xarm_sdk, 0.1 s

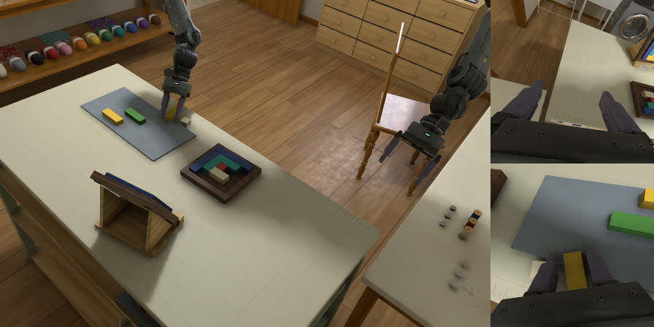R 151 -369 37, 65 0 -76, 3 -100 3, 47. L 387 403 251, 68 -36 -64, -36 -92 13, 94. Base. Camera 1255 179 939, -72 -16 -68, -30 95 10
right.set_servo_cartesian([151.3, -368.9, 37.0, 177.9, -40.4, 2.8])
right.set_gripper_position(421)
left.set_servo_cartesian([386.8, 402.6, 251.5, 168.2, -49.2, -12.1])
left.set_gripper_position(850)
base.move(0.0, 0.0, 0.0)

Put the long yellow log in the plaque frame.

right.set_servo_cartesian([151.1, -369.1, 37.1, 177.8, -40.3, 2.9])
right.set_gripper_position(59)
left.set_servo_cartesian([386.7, 402.7, 251.5, 168.2, -49.2, -12.2])
base.move(0.1, 0.0, 0.0)
